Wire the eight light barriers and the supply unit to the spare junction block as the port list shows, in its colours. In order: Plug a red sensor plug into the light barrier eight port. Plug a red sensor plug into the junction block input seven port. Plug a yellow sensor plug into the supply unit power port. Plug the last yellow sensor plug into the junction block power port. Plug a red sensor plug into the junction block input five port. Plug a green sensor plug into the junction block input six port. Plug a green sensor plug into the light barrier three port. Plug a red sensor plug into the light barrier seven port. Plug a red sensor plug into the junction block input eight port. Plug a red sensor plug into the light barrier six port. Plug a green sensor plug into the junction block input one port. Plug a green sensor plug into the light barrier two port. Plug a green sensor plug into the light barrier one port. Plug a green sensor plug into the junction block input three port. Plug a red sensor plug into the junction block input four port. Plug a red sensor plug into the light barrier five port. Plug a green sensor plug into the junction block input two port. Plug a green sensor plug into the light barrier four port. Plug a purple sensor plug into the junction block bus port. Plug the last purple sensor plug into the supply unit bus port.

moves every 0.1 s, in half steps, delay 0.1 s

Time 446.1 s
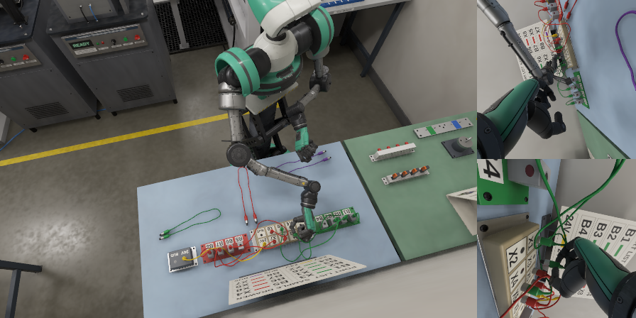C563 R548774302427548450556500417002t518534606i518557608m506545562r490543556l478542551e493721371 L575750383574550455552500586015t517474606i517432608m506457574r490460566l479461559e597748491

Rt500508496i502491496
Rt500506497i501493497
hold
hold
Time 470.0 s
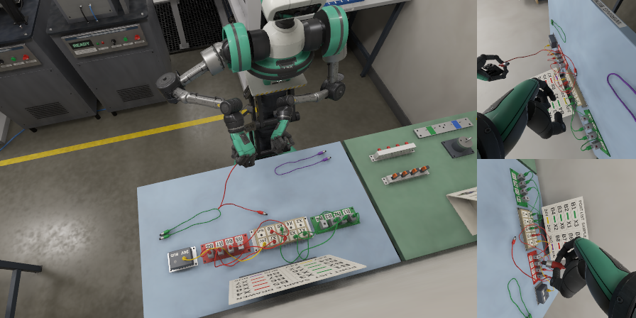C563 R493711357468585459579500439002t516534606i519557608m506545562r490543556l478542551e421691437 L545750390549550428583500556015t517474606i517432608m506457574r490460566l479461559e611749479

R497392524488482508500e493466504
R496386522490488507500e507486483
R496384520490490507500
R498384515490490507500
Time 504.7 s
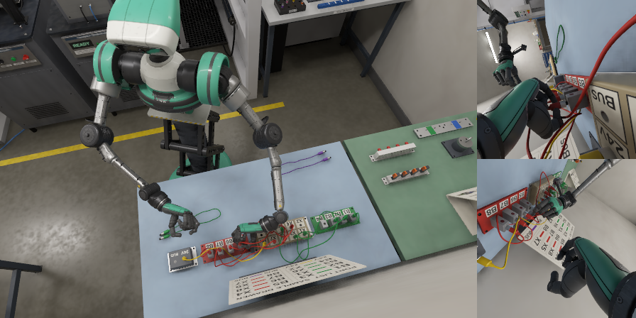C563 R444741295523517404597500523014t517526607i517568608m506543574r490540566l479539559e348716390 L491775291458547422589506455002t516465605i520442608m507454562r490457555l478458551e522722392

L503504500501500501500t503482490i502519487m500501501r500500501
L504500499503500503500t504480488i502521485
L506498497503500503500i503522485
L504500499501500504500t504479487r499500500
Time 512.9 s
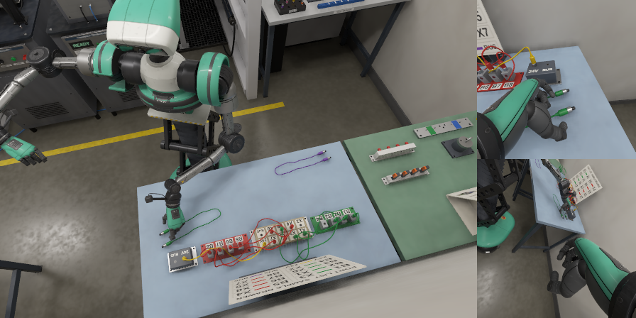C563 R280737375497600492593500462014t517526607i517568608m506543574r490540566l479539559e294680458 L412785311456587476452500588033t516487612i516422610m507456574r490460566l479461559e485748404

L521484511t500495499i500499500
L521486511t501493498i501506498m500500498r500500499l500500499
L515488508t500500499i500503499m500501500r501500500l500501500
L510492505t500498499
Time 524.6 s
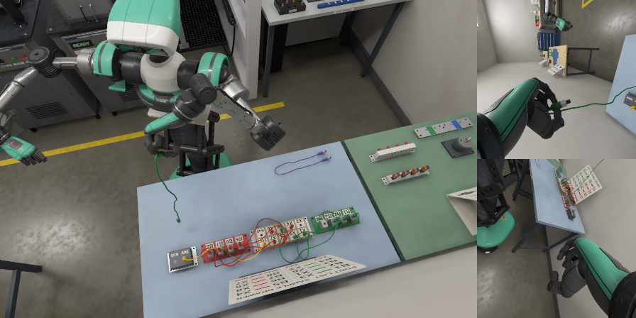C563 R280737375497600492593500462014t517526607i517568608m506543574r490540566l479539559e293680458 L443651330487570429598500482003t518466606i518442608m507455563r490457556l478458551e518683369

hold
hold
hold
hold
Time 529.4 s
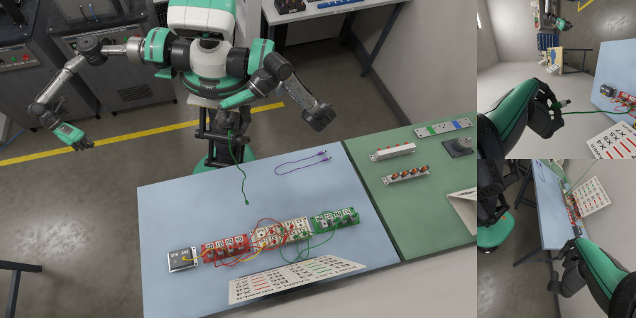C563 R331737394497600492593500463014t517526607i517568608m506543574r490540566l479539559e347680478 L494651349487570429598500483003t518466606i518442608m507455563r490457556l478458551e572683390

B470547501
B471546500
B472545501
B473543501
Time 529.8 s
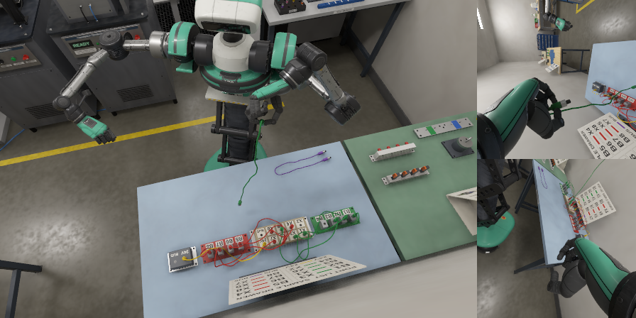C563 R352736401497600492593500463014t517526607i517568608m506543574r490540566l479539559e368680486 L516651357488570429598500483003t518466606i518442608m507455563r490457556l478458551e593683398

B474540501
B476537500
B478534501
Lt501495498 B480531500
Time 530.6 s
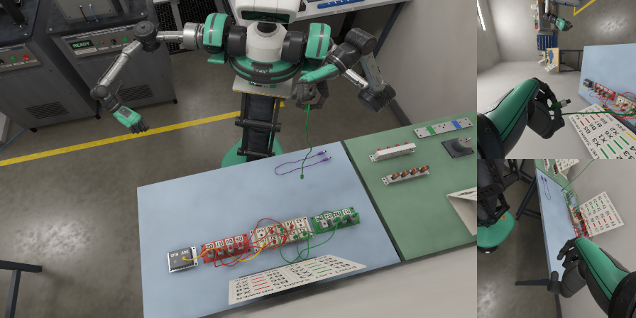C563 R383736412497600492593500463014t517526607i517568608m506543574r490540566l479539559e396680496 L546651369488569429599500483003t519467606i518442608m507455563r490457556l478458551e622683410

B495508500
B498503500
hold
hold
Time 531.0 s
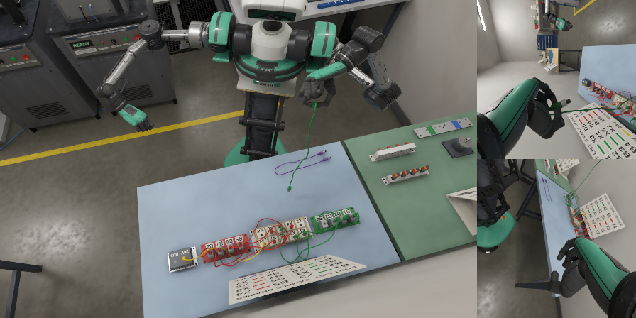C563 R386736414497600491593500463014t517526607i517568608m506543574r490540566l479539559e398680497 L549651370488569429599500483003t519467607i518442608m507455563r490457556l478458551e624683411

hold
hold
hold
hold
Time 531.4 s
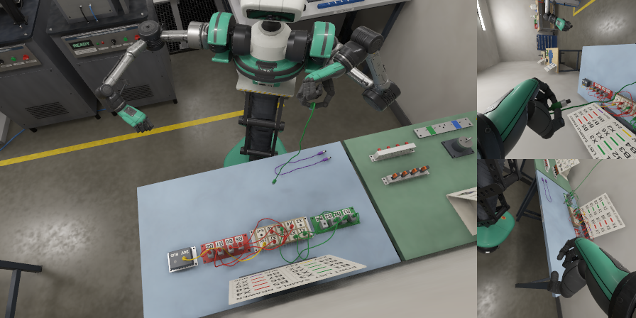C563 R385737413497600492593500463014t517526607i517568608m506543574r490540566l479539559e398680497 L549651370488570429599500483003t519467607i518442608m507455563r490457556l478458551e624683410

hold
hold
hold
hold
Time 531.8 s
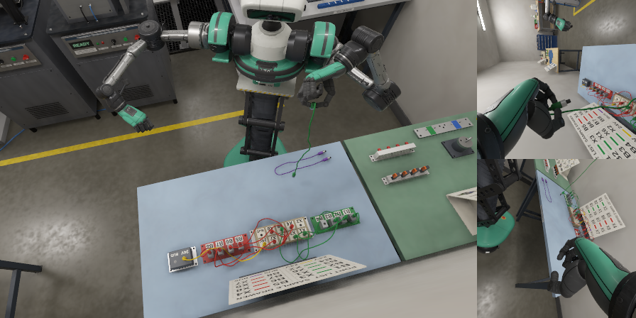C563 R385737413497600492593500463014t517526607i517568608m506543574r490540566l479539559e398680497 L549651370488570429599500483003t519467607i518442608m507455563r490457556l478458551e624683410

hold
hold
hold
hold
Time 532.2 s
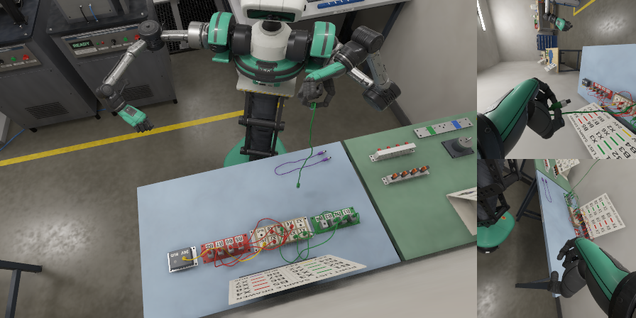C563 R385737413497600492593500463014t517526607i517568608m506543574r490540566l479539559e398680497 L549651370488570429599500483003t519467607i518442608m507455563r490457556l478458551e624683410

hold
hold
hold
R513500494496500501500 L496502498
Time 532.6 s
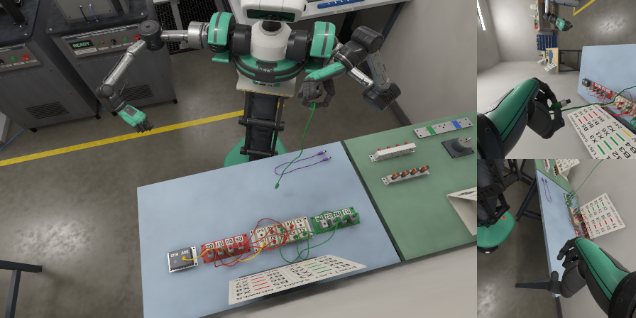C563 R385737413497600492593500463014t517526607i517568608m506543574r490540566l479539559e398680497 L549651370488570429599500483003t519467607i518442608m507455563r490457556l478458551e624683410

R528502486493498504500 L488504495
R554504473488496505500 L475508490
R577504463483494508500 L465512485497502500500
R598506453475492509500 L457516482496502501500
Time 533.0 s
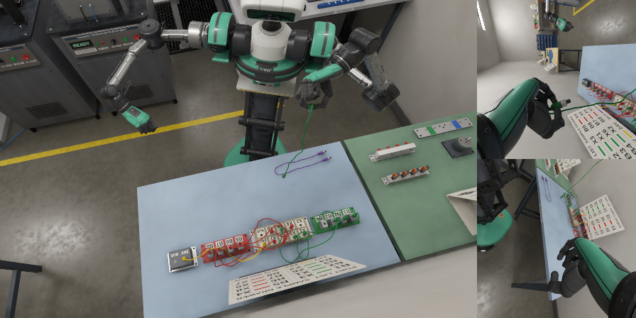C563 R393737409494599485594500465014t517526607i517568608m506543574r490540566l479539559e398680499 L545652368488570429599500483003t519467607i518442608m507455563r490457556l478458551e622683409

R608506447473492508500 L453518480
R615508443470492508500 L452518479496500501500
R615508443470492508500 L450518477
R616508444470492508500 L449518479496502501500
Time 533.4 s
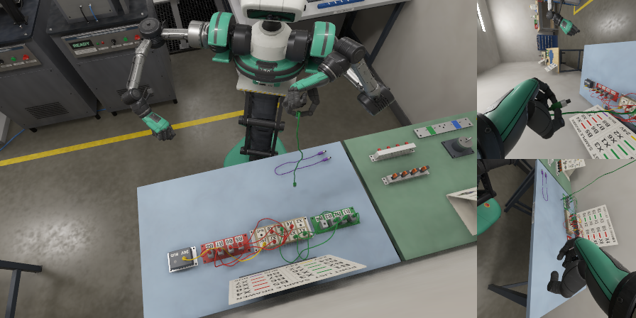C563 R415739397489594466596500470014t517526607i517568608m506543574r490540566l479539559e398680499 L536656364487568427598500483003t519467607i518442608m507455563r490457556l478458551e616685405

R615506443470492508500 L449518479
R615506443468492507500 L450518480
R615508443468492507500 L452518479496502501500t500494497i501507496
R616508444470492505500 L453522480493500501500i501507497
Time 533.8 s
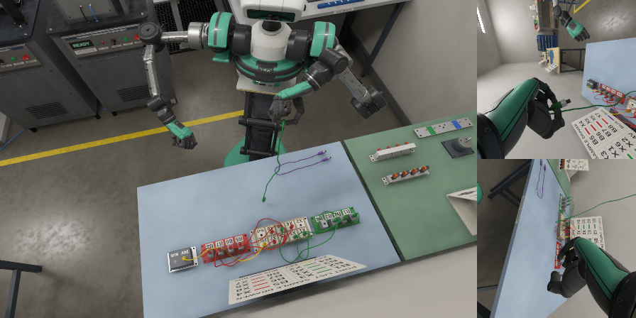C563 R438740385486584447597500476014t517526607i517568608m506543574r490540566l479539559e398683491 L525660359486567427598500482003t519467607i518442608m507455563r490457556l478458551e609686402

R616508444470490505500e504516429 L456532481491496502500i501507496
R616508444468490507500 L468548483483488502500i501507497
R615508443468490507500 L484570482474480501500t501493497i502508496
R618510446469492504500 L508590476464474502500t501492496i502509495
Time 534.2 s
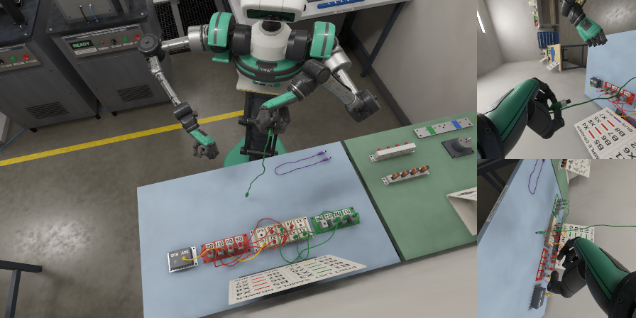C563 R462742373487570430598501482014t517526607i517568608m506543574r490540566l479539559e400688475 L517668355490560420599499487003t518467606i518442608m507455563r490457556l478458551e609692402

R616508444469492504500 L528602472459470502500t501495498i501507497
R616508444469492504500 L546606464459470502500t501493497i501508496
R615508443469492504500 L556604455462472499500t501492496i502509495
R612510443469492504500 L564600448468478497500t501490495i502510494
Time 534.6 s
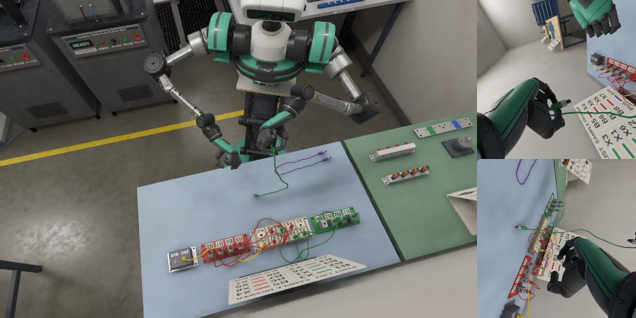C563 R486743361490554416599500488014t517526607i517568608m506543574r490540566l479539559e409703459 L524688347508536407600500508003t519467606i518442608m507455563r490457556l478458551e619705412

R611510441467492502500 L568596444472482496500t501489495i502511494
R612510443467492502500 L570596443478488496500t500490495i501510494
R611512444469492501500 L570596446483492496500t501489495i502511494
R603510448472494501500 L571598450489498497500t501490496i501510495
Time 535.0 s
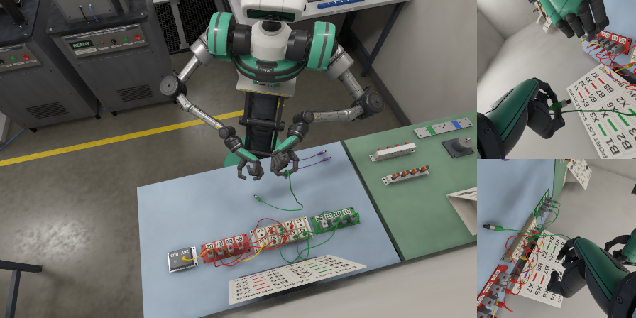C563 R510744349495534406600500494014t517526607i517568608m506543574r490540566l479539559e427720448 L538708336519519404598501520003t518466606i519443608m507455563r490457556l478458551e628713424

R590510454474494501500 L569600454495504497500t501492496i501509495
R566508468480496502500 L567604458500510500500t501495498i499506497
R541506480487498501500 L563608465506514500500
R518502490 L556614469511520501500
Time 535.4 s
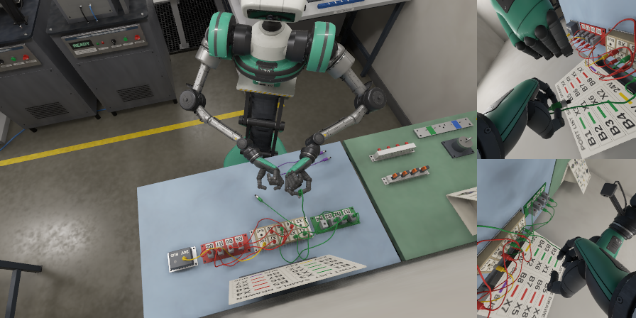C563 R527745340498519402600500498014t517526607i517568608m506543574r490540566l479539559e442729445 L553729326516516403599500516003t519467606i518442608m507455563r490457556l478458551e632715432

L543616470517526501500
L533620468524532500500
L523620466528536499500t500494497i501507496
L519610467530536497500t500492496i502508495e464472436
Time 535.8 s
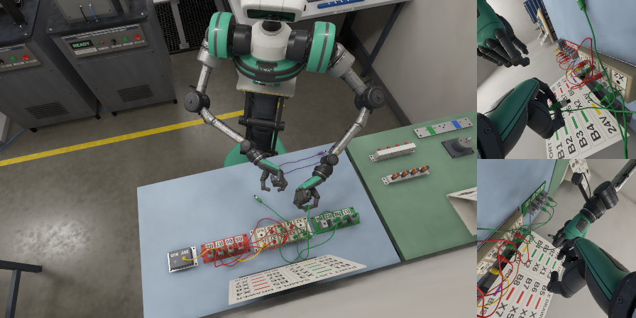C563 R528745340498517402600500498014t517526607i517568608m506543574r490540566l479539559e443730444 L560754319497529404600499496003t519467607i518442608m507455563r490457556l478458551e631713428

L513596470529534496500t500491496i502510495e448486436
R500500500 L510570481523528496500t500490495i502511494
L505542488516518497500t501488494i502512493
L503520495509508498500t501490495i502511494
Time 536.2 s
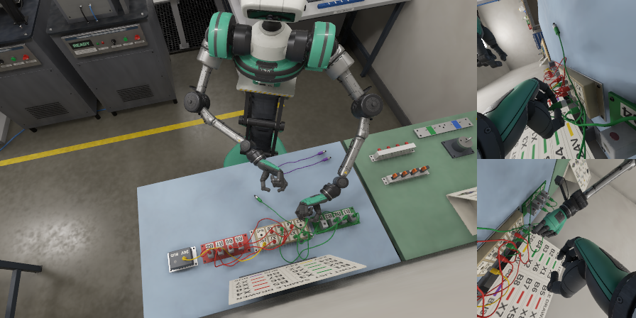C563 R528745339498518402600500498014t517526607i517568608m506543574r490540566l479539559e444730444 L562772314477545413597500475003t518466606i518443608m507455563r490457556l478458551e621711417

Lt501491496i502509495
Lt500495498i501506497
hold
hold
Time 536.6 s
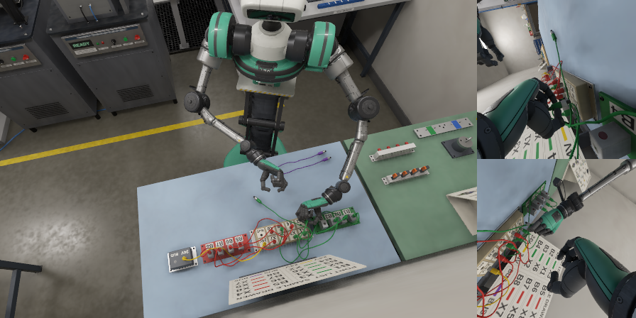C563 R528745339498517402600500498014t517526607i517568608m506543574r490540566l479539559e444730444 L562774314476547415596500473003t518467606i518442608m507455563r490457556l478458551e620711417

L486504496
L473508494
L475510496
L487510498
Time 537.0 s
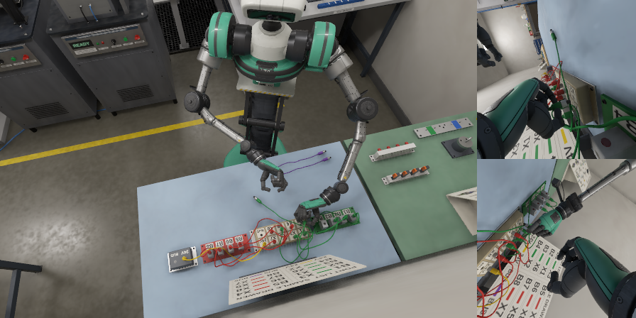C563 R528745339498517402600500498014t517526607i517568608m506543574r490540566l479539559e444730444 L559775313476547415596500473003t518467607i518442608m507455563r490457556l478458551e618713415

L496508498
L500506500
L501506501
L500506503
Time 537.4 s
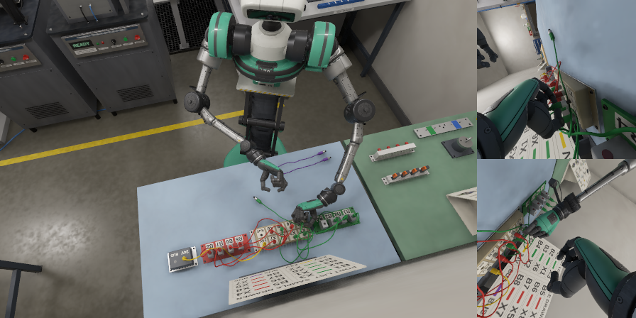C563 R528745339498517402600500498014t517526607i517568608m506543574r490540566l479539559e444730444 L558777313476547415596500473003t518467607i518442608m507455563r490457556l478458551e616714415

L499506501
L500508503
L501512504
L504514504t501494497i501507496
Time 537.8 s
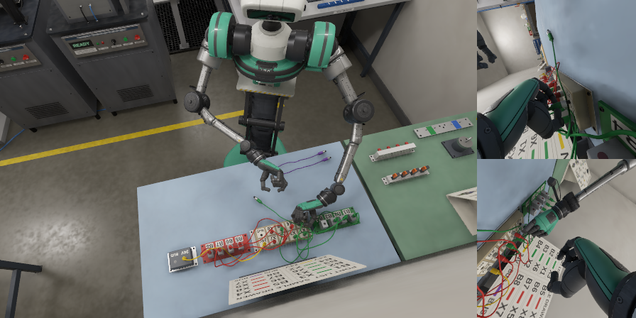C563 R528745339498517402600500498014t517526607i517568608m506543574r490540566l479539559e444730444 L558778313476547415596500473003t517467606i518442608m507455563r490457556l478458551e616715415

Lt502493496i502509495
Lt503491496i502510494
Lt503490496i502511494
Lt503489495i503512493
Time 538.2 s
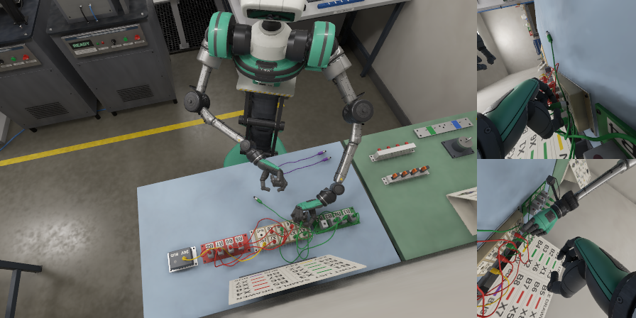C563 R528745340498517402600500498014t517526607i517568608m506543574r490540566l479539559e444730444 L558779313476547415596500473003t517466606i518442608m507455563r490457556l478458551e616715415

Lt503485493i503515491
L504504499503500503500t504480489i503520486
L507500499503500506500t504480488i499521484
L503498497502500509500t505479488i503521485
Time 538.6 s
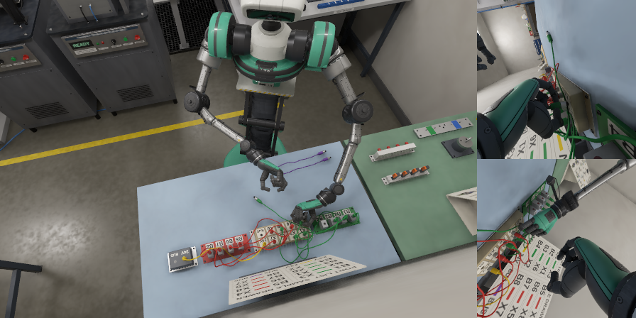C563 R528745340498517402600500498014t517526607i517568608m506543574r490540566l479539559e444730444 L558779313475547416596502473002t516466606i519443608m507455563r490457556l478458551e615715415

L501498499502500511500t505481489i504519487
L501504501t504485493i503515491m500499499r500499499l500499499
L501510501t503489496i502511494m500499498r500499498
L504518502m500500499r500500499
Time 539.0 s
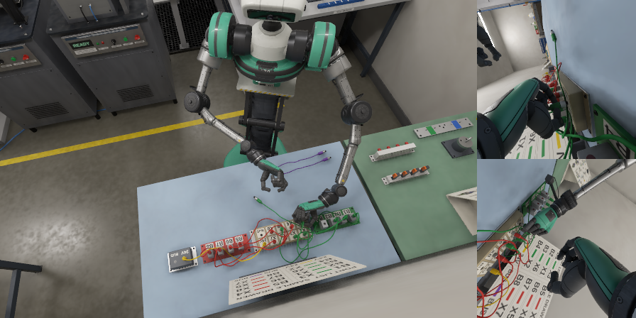C563 R528745339498517402600500498014t517526607i517568608m506543574r490540566l479539559e444730444 L559779313472547416596508473002t517466606i519443608m507455562r490456556l478458551e614717415

L504524502t504487494i503513492
L504530502t505485492i503516490m500500501
L504534502t506483491i504517489l501501501
Lt504481490i504519488r500500501
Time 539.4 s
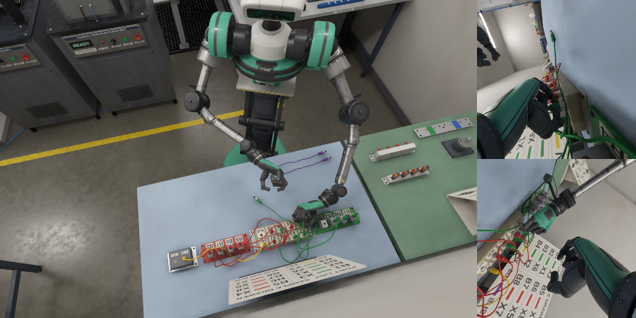C563 R528745340498517402600500498014t517526607i517568608m506543574r490540566l479539559e444730445 L559781314472546416596508472002t517466605i519442608m507455562r490457555l478457550e612718415

L506520500t504479487i504521486
L503510500t504479488
L500500500
L500494500
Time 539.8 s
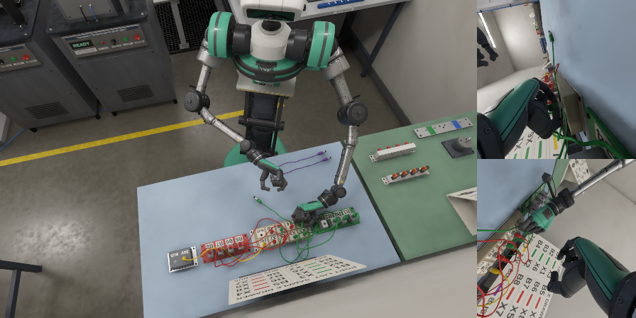C563 R528745340498517402600500498014t517526607i517568608m506543574r490540566l479539559e444730444 L559782313472547416596508473002t516465605i519443607m507454562r490457556l478458551e612718415

L497492500
L497490500t504481488i504519487
Lt503484491i503516490r500500499
Lt502482489i503518489
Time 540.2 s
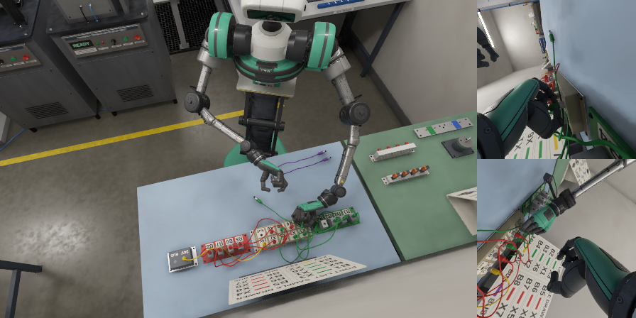C563 R528745339498518402600500498014t517526607i517568608m506543574r490540566l479539559e444730444 L559781313473547416596508473002t517466606i519443608m507454562r490457556l478458551e613717415

Lt502479487i504520487
Li504520486
hold
hold
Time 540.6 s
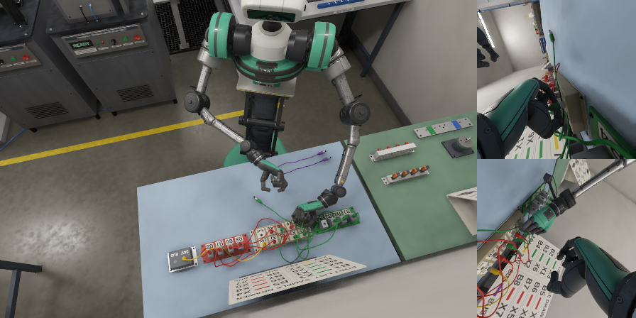C563 R528745339498518402600500498014t517526607i517568608m506543574r490540566l479539559e444730444 L559781313472547416596508473002t518466606i519443608m507454562r490457556l478458551e613717415

R493488495500494500500 L499494501500500497500
R485476484500488500500 L499494501499500493500t502483490i503516490
R471456467500478500500 L499496501498500491500t501494497i501506497
R460440455500468500500 L500496500498500491500t500501500i501500500
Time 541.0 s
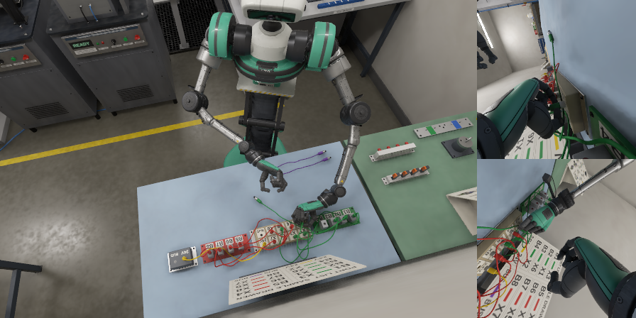C563 R527742337504517402600500504014t517526607i517568608m506543574r490540566l479539559e439721439 L558781313474547416596505473002t518466606i519443608m507454562r490457556l478458551e614717415

R447422440500462500500 L500496500499500493500t500501500i500499500
R439414431500458500500 L500498500499500496500t499502500i499499499
R440414433500458500500 L500494503t499503500i499499499
R448424442500462500500 L500488503t499506500i499494499m500501502r500501501l500501501
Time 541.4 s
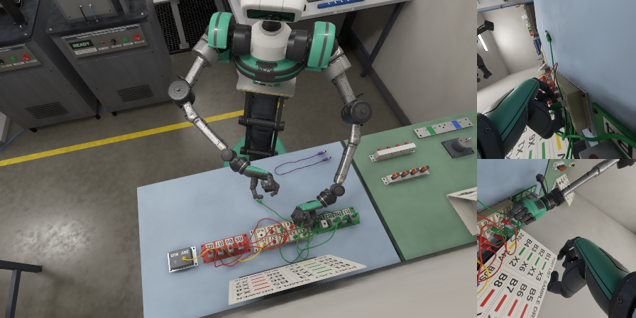C563 R517727325530516406595500531014t517526607i517568608m506543574r490540566l479539559e435691428 L558780313475546415596500472006t518468607i518440608m507454562r490457556l478458551e615715415

R463444458501472501500 L498474504501492499500t499509501i499491500m500502506r500501502
R476464473501482501500 L496464504500482500500t500502500i500497500m500502507r500501505l501502505
R489482488501490501500 L487456506500468500500t499503499i499495500m500501507r500501504l501501504
L478454512500454500500t500500499m500500506r500501507l501502504
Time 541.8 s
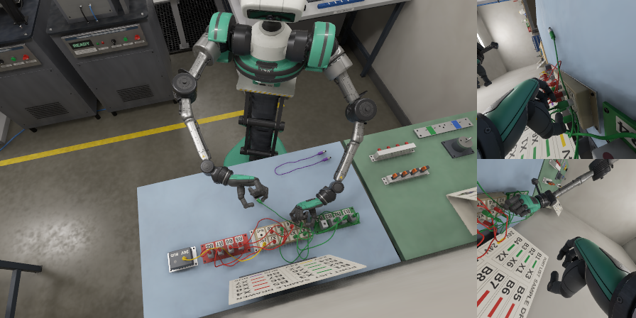C563 R510717317547517413588500547014t517526607i517568608m506543574r490540566l479539559e443685423 L558774313483547413598500481015t517475607i518434608m507457569r490458559l478460554e621712417

R500498500 L469452517503444500500l500500504
L466454519507438502500r500501504l500500504e503476489
L464460519511438503500m500500501r500500502l500500502
L459468523518442505500
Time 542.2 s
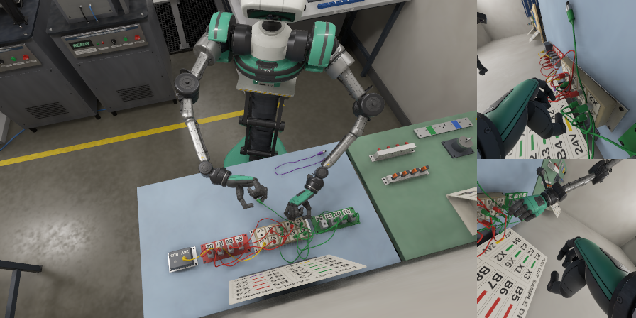C563 R510716317547518414588501548014t517526607i517568608m506543574r490540566l479539559e443685423 L553765317517551416598501521017t517476606i517430608m506457573r490460565l478461559e623707416

L458472525521446508500
L455478527523452511500
L453486529527458516500
L453492529531462520500
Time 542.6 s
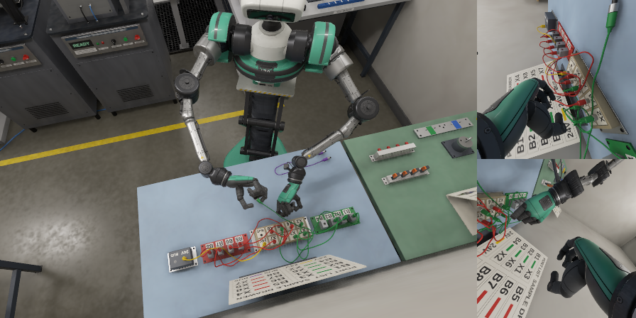C563 R510717317547518414588500548014t517526607i517568608m506543574r490540566l479539559e443685423 L545761323541565435584501554017t517476606i517430608m506457574r490460566l478461559e614708410

L455500527534468526500
L453508526536472532500
L458516525539478538500
L460524525540484542500e486506496
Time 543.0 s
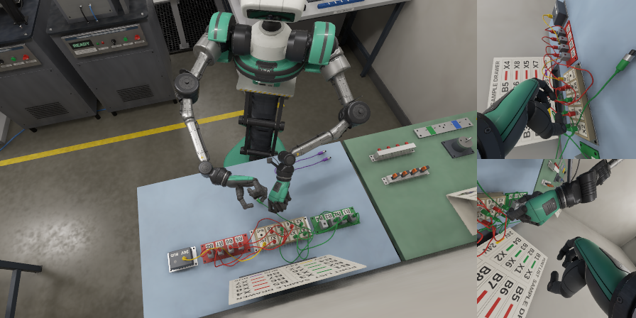C563 R510717317547518414588500548014t517526607i517568608m506543574r490540566l479539559e443685423 L535762330537585463570501572017t517476606i517430608m506457574r490460566l478461559e606711408

L466532522541488546500
L469540520544494549500
L475548517549498555500
L479550516552502558500
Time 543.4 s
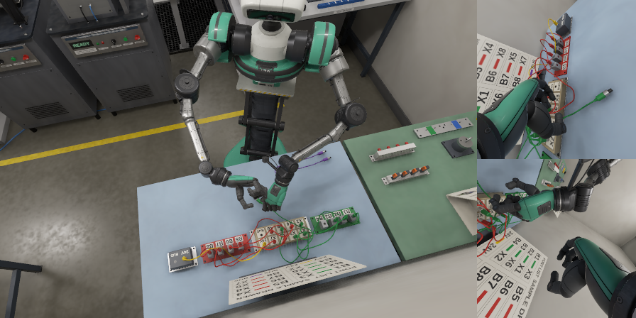C563 R510717317547518414588500548014t517526607i517568608m506543574r490540566l479539559e443685423 L527770336507600495564499576017t517476606i517430608m506457574r490460566l479461559e605713409

L485548511548504556500
L490544507541506552500
L494534505532506539500
L497522505521506527500
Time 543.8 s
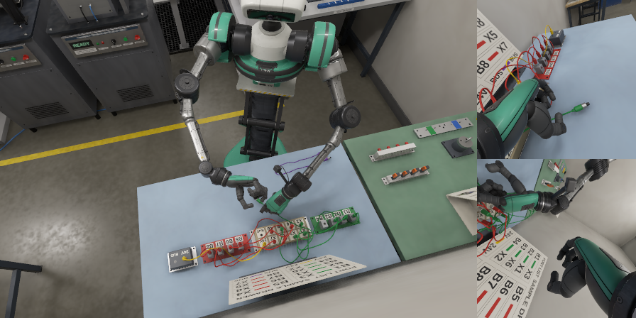C563 R510717317547518414588501548014t517526607i517568608m506543574r490540566l479539559e443685423 L522779339471592527567500574017t517476606i517430608m506457574r490460566l479461559e599720410

L498510504512502513500
L500504503504500504500
L500500500
hold
